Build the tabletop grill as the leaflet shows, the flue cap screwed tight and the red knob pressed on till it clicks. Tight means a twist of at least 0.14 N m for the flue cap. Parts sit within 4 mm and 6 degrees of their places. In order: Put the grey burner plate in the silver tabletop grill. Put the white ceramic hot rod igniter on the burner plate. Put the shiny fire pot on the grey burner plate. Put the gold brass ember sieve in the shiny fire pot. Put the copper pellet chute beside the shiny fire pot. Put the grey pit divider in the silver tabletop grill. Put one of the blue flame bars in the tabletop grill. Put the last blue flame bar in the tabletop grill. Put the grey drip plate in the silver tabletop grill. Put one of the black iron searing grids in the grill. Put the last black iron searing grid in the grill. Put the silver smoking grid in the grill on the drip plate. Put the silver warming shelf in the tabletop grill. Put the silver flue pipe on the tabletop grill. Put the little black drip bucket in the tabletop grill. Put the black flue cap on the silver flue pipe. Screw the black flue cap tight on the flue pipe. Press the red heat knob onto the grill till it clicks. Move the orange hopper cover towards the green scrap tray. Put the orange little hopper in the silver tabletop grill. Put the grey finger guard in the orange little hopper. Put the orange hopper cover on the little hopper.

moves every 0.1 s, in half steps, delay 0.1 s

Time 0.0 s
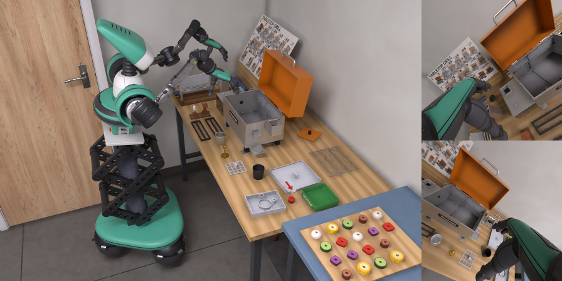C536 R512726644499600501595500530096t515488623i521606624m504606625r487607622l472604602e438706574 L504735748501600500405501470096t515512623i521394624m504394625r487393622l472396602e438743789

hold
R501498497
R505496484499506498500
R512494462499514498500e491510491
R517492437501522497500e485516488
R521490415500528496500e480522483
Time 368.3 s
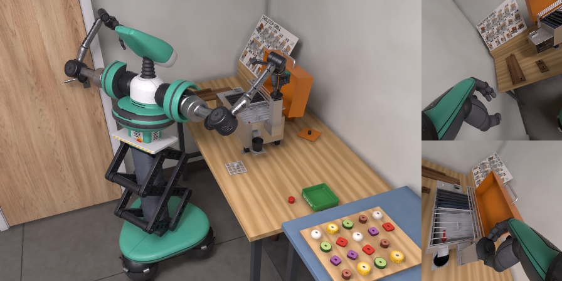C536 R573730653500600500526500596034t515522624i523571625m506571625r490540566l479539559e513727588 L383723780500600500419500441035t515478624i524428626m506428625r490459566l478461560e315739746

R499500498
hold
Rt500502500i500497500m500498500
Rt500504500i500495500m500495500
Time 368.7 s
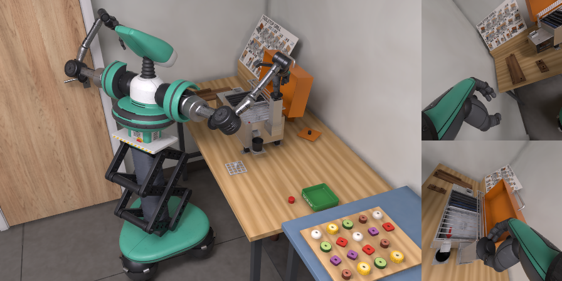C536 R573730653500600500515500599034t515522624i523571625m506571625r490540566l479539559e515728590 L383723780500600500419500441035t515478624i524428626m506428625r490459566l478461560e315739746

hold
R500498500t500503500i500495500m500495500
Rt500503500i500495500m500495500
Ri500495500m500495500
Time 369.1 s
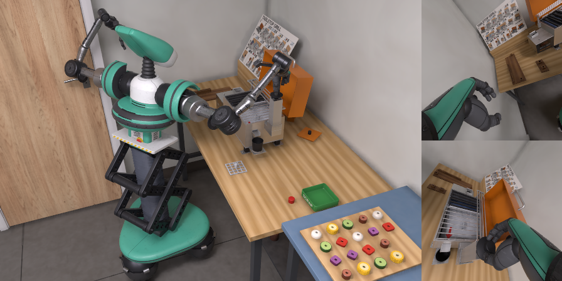C536 R573730653500600500515500599025t515526624i523566625m506566625r490540566l479539559e515728590 L383723780500600500419500441035t515478624i524428626m506428625r490459566l478461560e315739746

Rt500499500i500495500m500501500
Rt501507499i500497499m500497499r500500499
R499500498500506500500t501517496i499494498m500493497r500500497l500500498
R499500498498544501500
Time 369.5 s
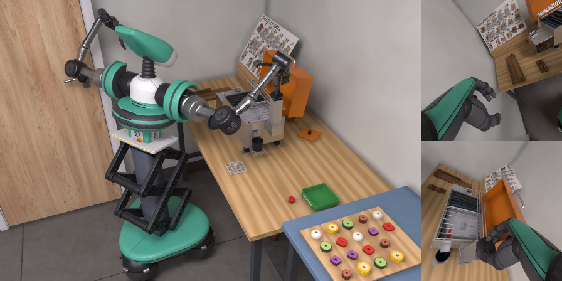C536 R573730653500600500516500599021t515527624i524562626m506564625r490540566l479539559e515728590 L383723780500600500419500441035t515478624i524428626m506428625r490459566l478461560e315739746

R500500500498584501500i499494498r500500497l501500497
R500500500500606500500t502517495i499491497m499490496r500500497
R500500500502610499500t503519494i498490497m499489496r500500497l501501497
R500500500500610500500t504521493m499488496r500500497
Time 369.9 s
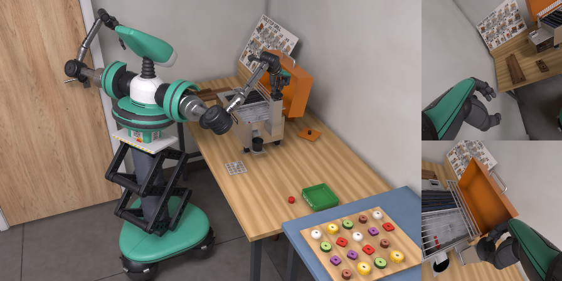C536 R573730653499600500575501566019t514528624i524561625m506564625r490540562l479539556e503721584 L383723780500600500419500441035t515478624i524428626m506428625r490459566l478461560e315739746

R501498502500610500500t504522493i498490497r500500497l500500498
R499498503499610498500m499488495l500500498
R499498503499610498500r500501497l500500498
R499498503500610500500
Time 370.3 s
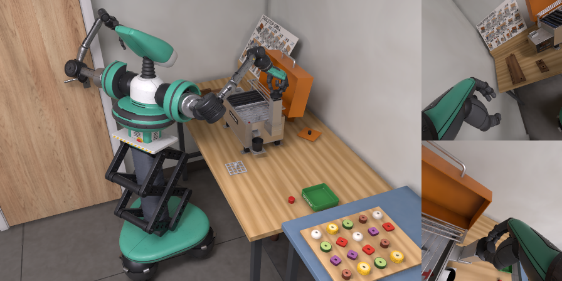C536 R573730653499600499600501504019t515529624i524561625m506564625r490540559l479540553e499710586 L383723780500600500419500441035t515478624i524428626m506428625r490459566l478461560e315739746

R502498504502610499500
R502498504502610499500r499501499l500501499
R499498503500602500500
R499498503500566500500
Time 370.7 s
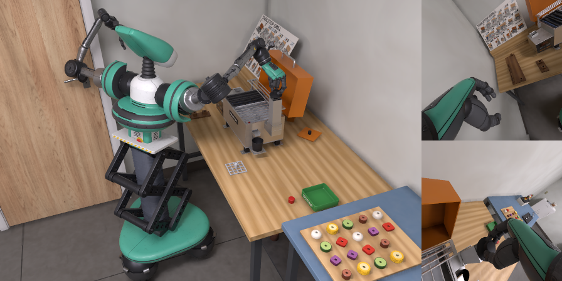C536 R573731653499600500567500426018t515529624i524560625m505564625r490541557l479541552e507693602 L383723780500600500419500441035t515478624i524428626m506428625r490459566l478461560e315739746

R498498501500526500500r500501499l500501499
Rt502519494i498492497m501490496
Rt502516495i498493497m501492497r500501499
R500498500
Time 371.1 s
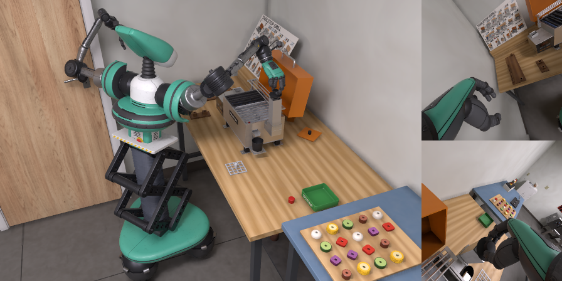C536 R573730653500600500558500418019t515528624i524560625m506564625r490542556l478542551e508691605 L383722780500600500419500441035t515478624i524428626m506428625r490459566l478461560e315739746

Ri499493498
Rt501508498i500496499m500496499
Rt500501500i500499500m500499500
Rt500499500i500501500m500501500
Rt500499500i499502500m500502500
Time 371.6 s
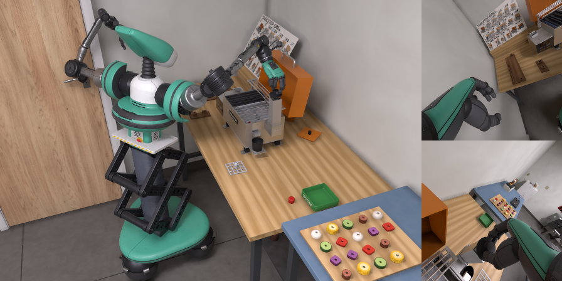C536 R573730653500600500558500418022t515526625i524562625m507565626r490543556l478542551e508691605 L383723780500600500419500441035t515478624i524428626m506428625r490459566l478461560e315739746

Rt500499500i500502500m500502500
Rt500498500i500503500m500503500
Rt500495500i500509500m500506500r500499504l500499503
Rt500496500i500508500m500505500r500499503
Rt500498500i500505500r500498507l501498506
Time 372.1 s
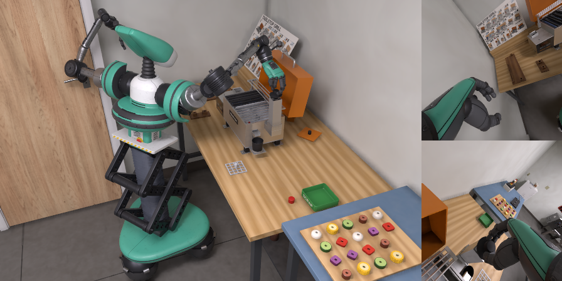C536 R573730653499600500558500418031t515523625i524568625m507570626r490542558l478541552e508691605 L383723780500600500419500441035t515478624i524428626m506428625r490459566l478461560e315739746

hold
R500500500500476500500r500500504l500500503
R501500497500436500500m500499500r500500502l500500502e476532450
R500500496500404500500r500500502l500500502
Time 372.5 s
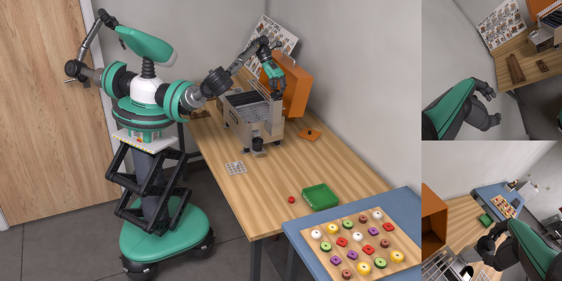C536 R573730653499600500563500422034t515522625i524571625m507572626r490540563l479540557e507692604 L383723780500600500419500441035t515478624i524428626m506428625r490459566l478461560e315739746

R499500494500392500500r500500502l501499502
R498500496500390500500r500500502e471574432
R499502498500390500500
R500502500500390500500
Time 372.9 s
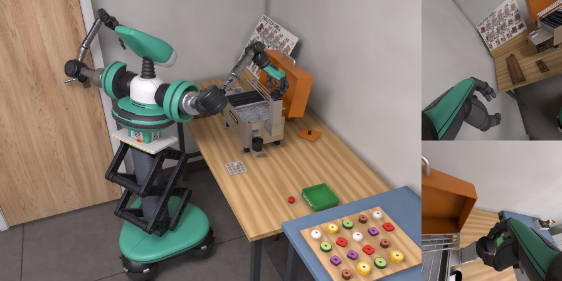C536 R573730653499600500599501484034t515522625i524571625m507571626r490540566l479539559e501706589 L383722780500600500419500441035t515478624i524428626m506428625r490459566l478461560e315739746

R502500499500390500500
R502500499500390500500
R501500497500390500500
R501500497502390499500
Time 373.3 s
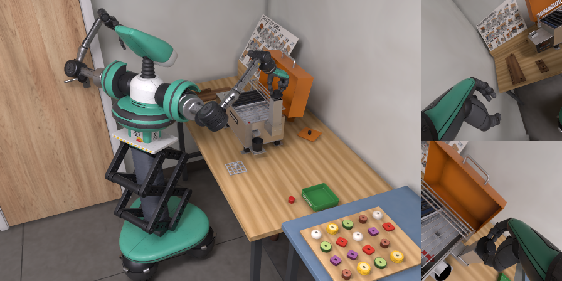C536 R573730653499600500574501567034t515522625i524571625m507571626r490540566l479539560e505723584 L383723780500600500419500441035t515478624i524428626m506428625r490459566l478461560e315739746

R500500500501390497500
R500500500501414497500
R500500500500456500500
R499500498498488501500
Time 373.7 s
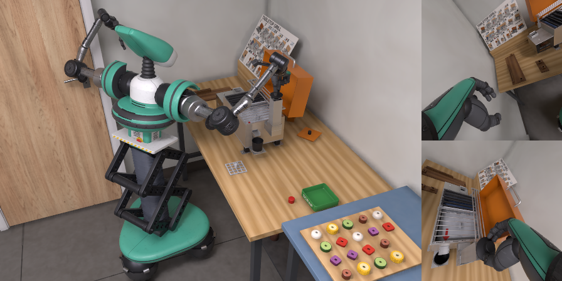C536 R573730653500600500520500598034t515522625i524571625m507571626r490540566l479539560e514727589 L383723780500600500419500441035t515478624i524428626m506428625r490459566l478461560e315739746

hold
hold
hold
Rt500503500i500497500m500496500
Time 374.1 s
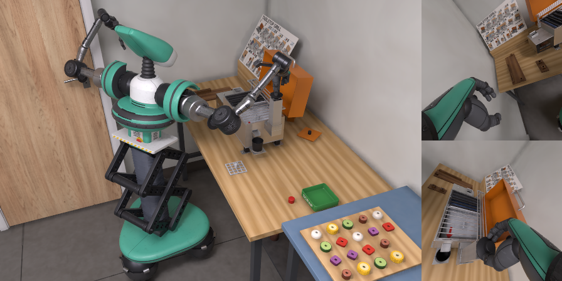C536 R573730653500600500515500599034t515522625i524571625m507571626r490540566l479539560e515728590 L383723780500600500419500441035t515478624i524428626m506428625r490459566l478461560e315739746

Rt500505500i500495500m500494500
R500498500t500505500i500495500m500494500
Rt500505500i500494500m500494500
Rt500505500i500495500m500494500
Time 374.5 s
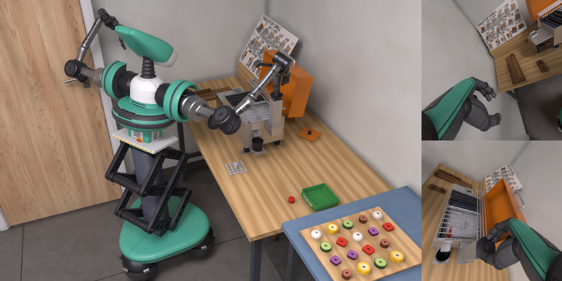C536 R573730653500600500515500599025t515526625i524567626m507566626r490540566l479539560e515728590 L383723780500600500419500441035t515478624i524428626m506428625r490459566l478461560e315739746

Rt500500499i500494500m500499499
Ri500494500
Rt500507498i499498499m499495498
R500500500500506500500t501517496i499496498m499491497r500500498l500501498
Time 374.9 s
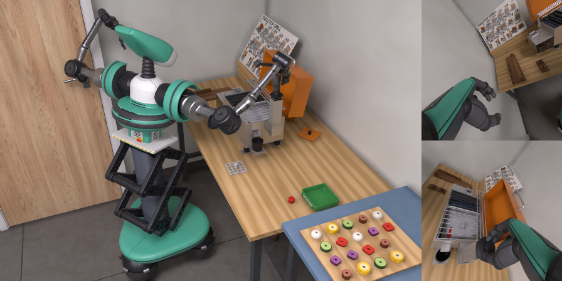C536 R573730653500600500515500599022t515526624i524562626m507565626r490540566l479539560e515728590 L383723780500600500419500441035t515478624i524428626m506428625r490459566l478461560e315739746

R500500500500544500500t502521495i498494497m499490497r500500497l501500497
R500500500500584500500t502519495
R499500498500606500500t502519495i499492498m500489496r500500497l501500497
R499500498500610500500t502521494i499491497m500487495r500500497
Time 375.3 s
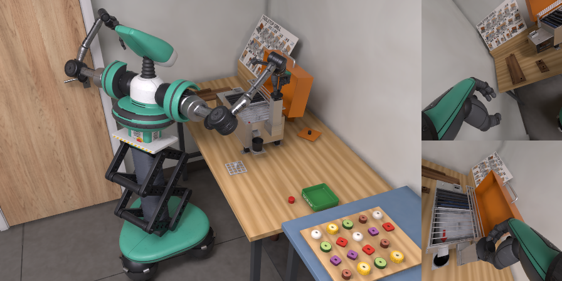C536 R573730653499600500552501586020t515528624i523562625m506564626r490540563l479539557e506723584 L383723780500600500419500441035t515478624i524428626m506428625r490459566l478461560e315739746

R500500500500612500500t503523493i498490497m500486495l500500498
R501500502500612500500t503524492i498490496m499486494r500500497l500500498
R499500503500610500500l500500498
R499500503500610500500r500501497l500501498
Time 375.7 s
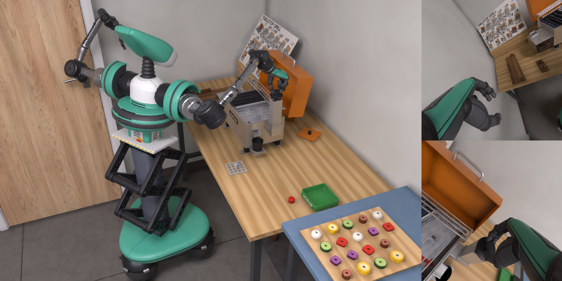C536 R573730653499600500597501523019t515529624i524561625m507564626r490540560l479539554e499710585 L383723780500600500419500441035t515478624i524428626m506428625r490459566l478461560e315739746

R499498503500610500500
R500498504500610500500
R500498504500610500500m499486494r500501498l500501499
R500498504500602500500
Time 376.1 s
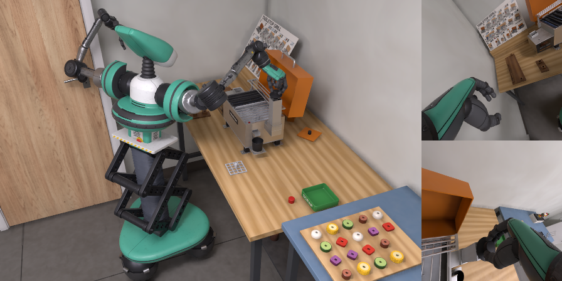C536 R573731653499600500590501456019t515529624i524561625m506564626r490541558l479540552e502698594 L383723780500600500419500441035t515478624i524428626m506428625r490459566l478461560e315739746

R499498503500566500500
Rr499501499l500501499
R499498498
hold
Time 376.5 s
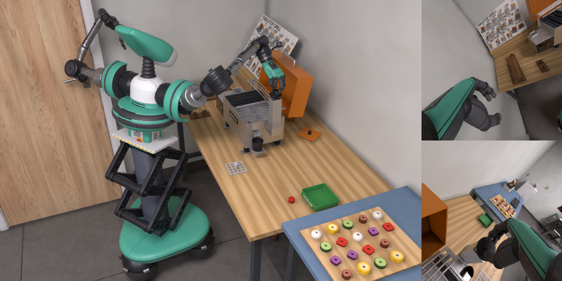C536 R573731653500600500558500418019t515528624i524561625m506563625r490542556l478542551e507691605 L383723780500600500419500441035t515478624i524428626m506428625r490459566l478461560e315739746

Rt502518495i499493498m500489496
Rt501506499i500498500m500496499
Rt500499500i500501500m500501500
Rt500499500i500501500m500501500
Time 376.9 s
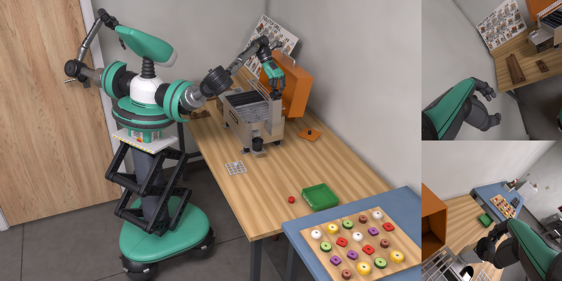C536 R573731653499600500558500419019t515528625i524561625m506563626r490542556l478542551e507691605 L383723780500600500419500441035t515478624i524428626m506428625r490459566l478461560e315739746

Rt500499500i500502500m500502500
Rt500498500i500502500m500502500
Rt500495500i500506500m500506500r500499502l500499501
Ri499507500l501498503
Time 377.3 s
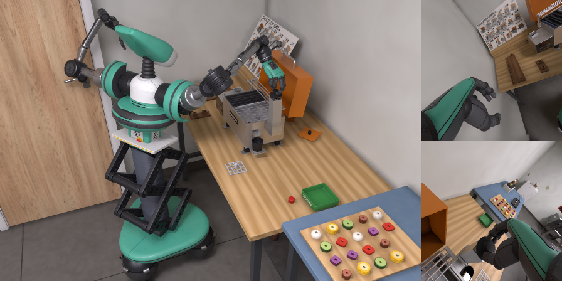C536 R573730653499600500558500419027t515525625i524565625m506567626r490542556l478542551e507691605 L383723780500600500419500441035t515478624i524428626m506428625r490459566l478461560e315739746

Rt500497500r500499506l501498506
Rm500501499r500499504l500500504
Ri500501500l500499503
Rr500498503l500500502
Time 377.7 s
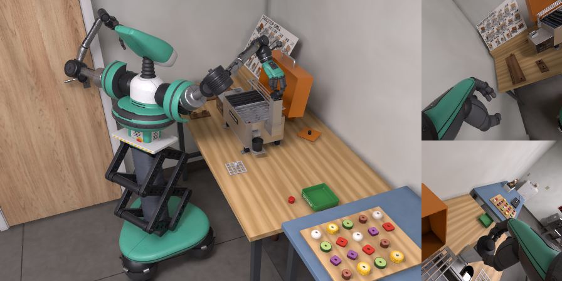C536 R573730653499600500558500419034t515522625i523571625m506571625r490541561l478540556e507691605 L383723780500600500419500441035t515478624i524428626m506428625r490459566l478461560e315739746

Rt500501500
Rr500500502l501500502
R500500500500494500500r500500502
R501500497500460500500
R501500497500420500500r500501502l500500501
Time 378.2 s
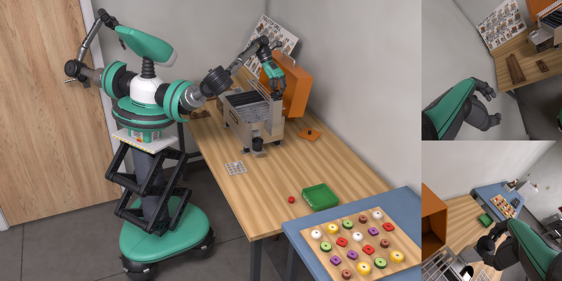C536 R573730653499600500559500420034t515522625i524571625m506571625r490539564l479540558e507691605 L383723780500600500419500441035t515478624i524428626m506428625r490459566l478461560e315739746

R498500496500398500500e467564425
R498500496500396500500
R501500497500396500500
R502500499500394500500
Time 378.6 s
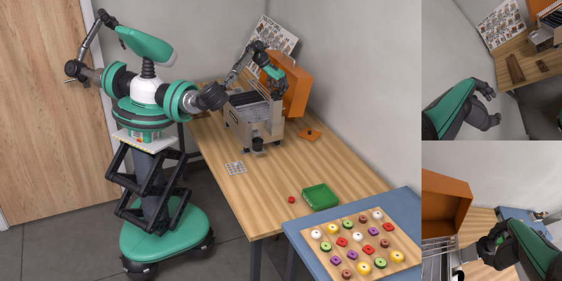C536 R573730653499600500596501472034t515522625i524571625m506571625r490540566l478540559e502703591 L383723780500600500419500441035t515478624i524428626m506428625r490459566l478461560e315739746

R501502497500394500500
R499500498500394500500
R499500498500394500500
R502500499502394499500
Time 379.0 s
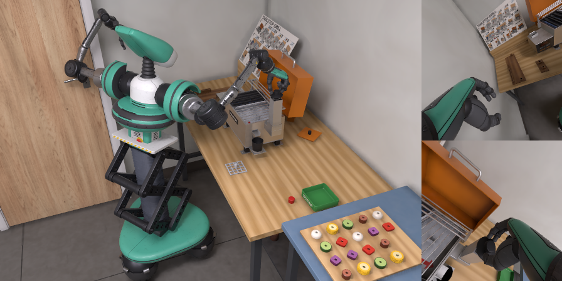C536 R573730653499600500584501554034t515522625i524571625m506571625r490540566l478540559e503721584 L383723780500600500419500441035t515478624i524428626m506428625r490459566l478461560e315739746

R502500499502394499500
R500500500499400498500
R500500500499436498500
hold
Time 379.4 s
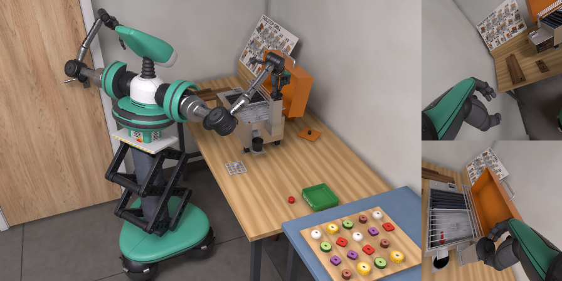C536 R573730653500600500528500596034t515523625i524571625m506571625r490540566l478540559e513727588 L383723780500600500419500441035t515478624i524428626m506428625r490459566l478461560e315739746

R499500498500496500500
hold
R499500498
Rt500504500i500497500m501498500
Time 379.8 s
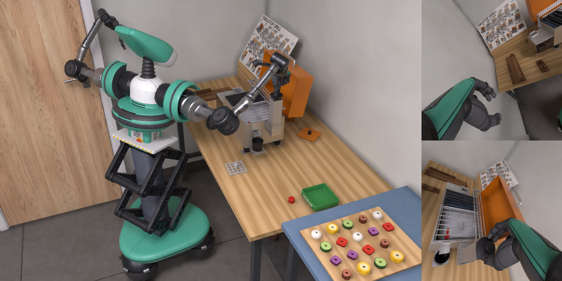C536 R573730653500600500523500597034t515523625i524571625m506571625r490540566l478540559e513727589 L383723780500600500419500441035t515478624i524428626m506428625r490459566l478461560e315739746

Rt500507500i500495500m501496500
Ri500495500m500496500
Rt500506499i500495500m500495500
Rt500500499i500495500m500495500
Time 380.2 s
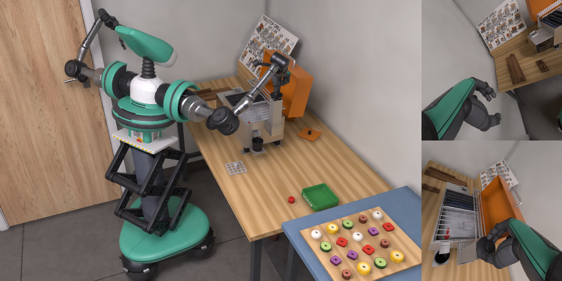C536 R573730653500600500523500597025t515528625i524567625m507568625r490540566l478540559e513727588 L383723780500600500419500441035t515478624i524428626m506428625r490459566l478461560e315739746

Ri500495500m500498500
Rt501515496i499494498m500495498r500500499l501500499
Rt503531489i498489496m499490495r500500497l501500498
Rt505541481i497484493m499484492l501500497
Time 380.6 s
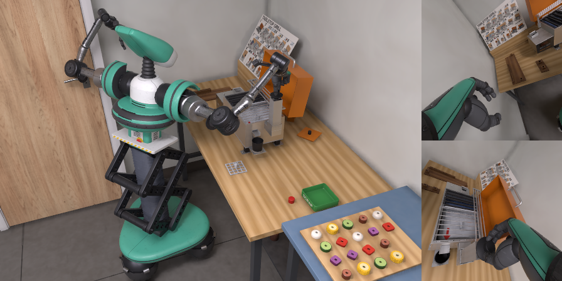C536 R573730653500600500523500597020t515529624i524563625m506565625r490540566l479540559e513727588 L383723780500600500419500441035t515478624i524428626m506428625r490459566l478461560e315739746

Rt505538482i497482493m499483492r500500497
R499498498500502500500i498481493m499482492r500500497l500500498
R499498498500514500500t505536483r500500497l500500498
R500498500500526500500r500500497l500500498
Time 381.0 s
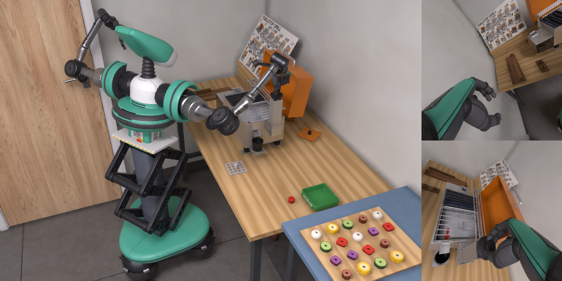C536 R573730653500600500525500597018t515532624i524563625m505565625r490540562l479540556e512727588 L383723780500600500419500441035t515478624i524428626m506428625r490459566l478461560e315739746

R498500501498530501500
R498498501498532501500m501481491r500501497l500501498
R500498500500532500500
R500500500500530500500
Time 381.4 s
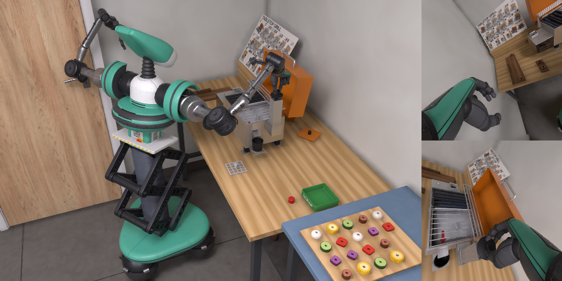C536 R573730653499600500543501590017t514532624i525562625m505565625r490540559l479540554e509726586 L383723780500600500419500441035t515478624i524428626m506428625r490459566l478461560e315739746

R500498500500520500500r500501498l500501498
hold
hold
Rt507536483i495484493r499501499
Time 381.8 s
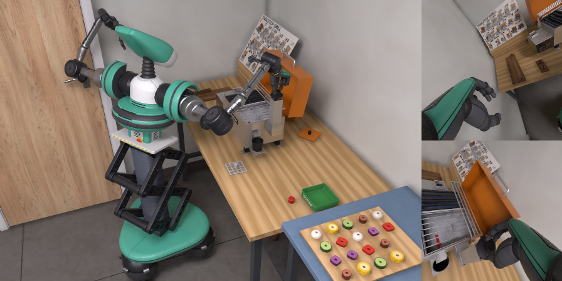C536 R573730653500600500556500583017t514531624i526561625m507566625r490541557l478542551e507725585 L383723780500600500419500441035t515478624i524428626m506428625r490459566l478461560e315739746

hold
R497498499
hold
R498496501
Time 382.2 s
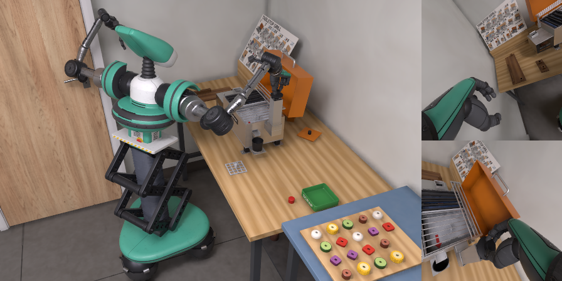C536 R573730653499600500556500583017t514531624i525562625m507566625r490542556l478542551e507725585 L383723780500600500419500441035t515478624i524428626m506428625r490459566l478461560e315739746

hold
hold
hold
R497498499500514500500
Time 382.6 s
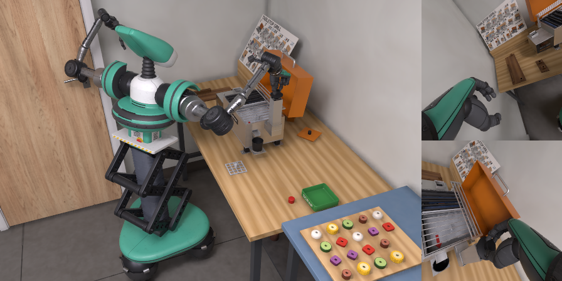C536 R573730653499600500555500583017t514531624i525562625m507566625r490542556l478542551e507725585 L383723780500600500419500441035t515478624i524428626m506428625r490459566l478461560e315739746

R498498501500526500500
R499498498500520500500
hold
hold
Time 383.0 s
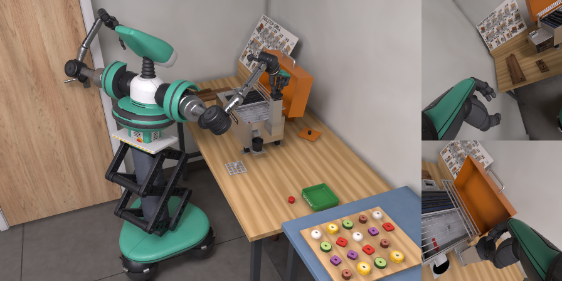C536 R573730653499600500565500576017t514531624i525562625m507566625r490542556l478542551e505723584 L383723780500600500419500441035t515478624i524428626m506428625r490459566l478461560e315739746

R500498500t508536483i496483493r500501500
R498498501500502500500
R498498501500514500500
R500496500500524500500
R500496500500520500500
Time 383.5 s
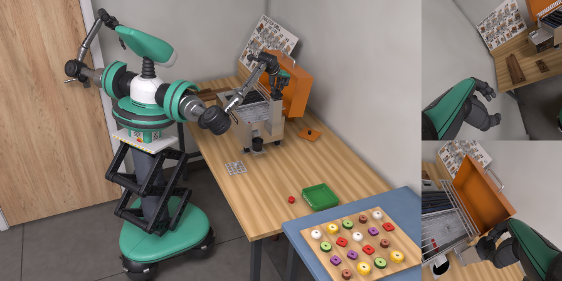C536 R573730653499600500570500572018t516531624i524562625m507565625r490543556l478542551e503722583 L383723780500600500419500441035t515478624i524428626m506428625r490459566l478461560e315739746

hold
R498498501
hold
R500498500500502500500
R500498500498514501500
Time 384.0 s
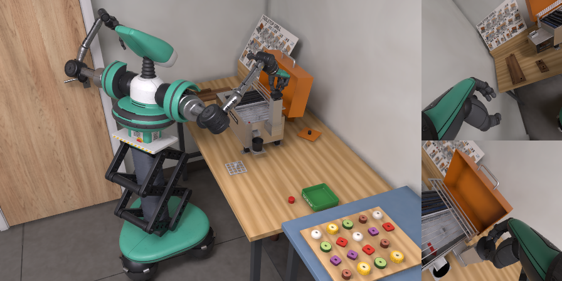C536 R573730653499600500574500567018t516531624i524562625m507565625r490543556l478542551e503722583 L383723780500600500419500441035t515478624i524428626m506428625r490459566l478461560e315739746

R498498501498524501500
R498498501500518500500
hold
R499498498500502500500
